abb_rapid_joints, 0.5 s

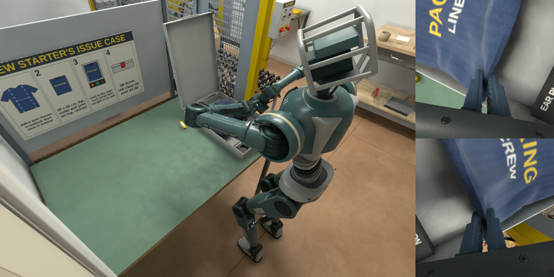R joints 84 49 -108 128 -134 73 -2, 416 -167 85, 43 0 -90, 90 2 43, 8. L joints 87 22 -109 119 52 -79 15, 405 43 85, 42 0 -91, -91 -1 -42, 8. Torso joints 409. Base. Camera -188 756 907, 52 -49 -70, -67 -74 2
T_ROB_R: MoveAbsJ [84.3,48.7,-108.1,127.9,-133.8,73.2,-1.8], vmax, fine, tool0;
T_ROB_R: g_MoveTo 7.6;
T_ROB_L: MoveAbsJ [86.7,22.2,-109.0,119.0,52.0,-79.5,15.5], vmax, fine, tool0;
T_ROB_L: g_MoveTo 8.0;
Set_torso [409.3];
Set_base [0.0,0.0,0.0];

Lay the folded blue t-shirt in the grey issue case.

T_ROB_R: MoveAbsJ [82.5,49.3,-112.1,132.3,-138.1,74.0,3.1], vmax, fine, tool0;
T_ROB_R: g_MoveTo 7.3;
T_ROB_L: MoveAbsJ [84.6,20.9,-111.7,123.0,49.5,-80.7,21.1], vmax, fine, tool0;
T_ROB_L: g_MoveTo 7.8;
Set_torso [404.3];
Set_base [0.1,0.2,0.0];
